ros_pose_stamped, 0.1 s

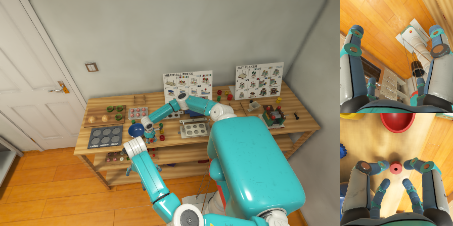R 451 -453 35, -1 -1 -100, 58 82 -1, 38, tips 0 -26 123, 26 0 123, 0 25 123, -26 0 123. L 468 -38 417, 1 0 -100, -1 -100 0, 126, tips 0 73 123, 73 0 123, 0 -73 123, -73 0 123. Base. Camera 366 311 1211, -6 -65 -76, -99 14 -4
right_pose: {position: {x: 0.4507, y: -0.4533, z: 0.0348}, orientation: {x: -0.302, y: -0.953, z: 0.006, w: 0.003}}
right_gripper: {position: 0.0377}
right_thumb: {thumb_x: 0.0000, thumb_y: -0.0256, thumb_z: 0.1232}
right_index: {index_x: 0.0259, index_y: 0.0000, index_z: 0.1228}
right_middle: {middle_x: 0.0000, middle_y: 0.0255, middle_z: 0.1233}
right_ring: {ring_x: -0.0256, ring_y: 0.0000, ring_z: 0.1232}
left_pose: {position: {x: 0.4680, y: -0.0383, z: 0.4172}, orientation: {x: -1.000, y: 0.004, z: -0.003, w: 0.001}}
left_gripper: {position: 0.1261}
left_thumb: {thumb_x: 0.0000, thumb_y: 0.0727, thumb_z: 0.1231}
left_index: {index_x: 0.0728, index_y: 0.0000, index_z: 0.1231}
left_middle: {middle_x: 0.0000, middle_y: -0.0728, middle_z: 0.1231}
left_ring: {ring_x: -0.0728, ring_y: 0.0000, ring_z: 0.1231}
base: {forward: 0.0000, left: 0.0000, turn_left: 0.000}

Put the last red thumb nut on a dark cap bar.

right_pose: {position: {x: 0.4500, y: -0.4535, z: 0.0205}, orientation: {x: -0.302, y: -0.953, z: 0.006, w: 0.002}}
right_gripper: {position: 0.0378}
right_index: {index_x: 0.0262, index_y: 0.0000, index_z: 0.1225}
right_middle: {middle_x: 0.0000, middle_y: 0.0255, middle_z: 0.1225}
right_ring: {ring_x: -0.0257, ring_y: 0.0000, ring_z: 0.1229}
left_pose: {position: {x: 0.4679, y: -0.0383, z: 0.4173}, orientation: {x: -1.000, y: 0.004, z: -0.003, w: 0.001}}
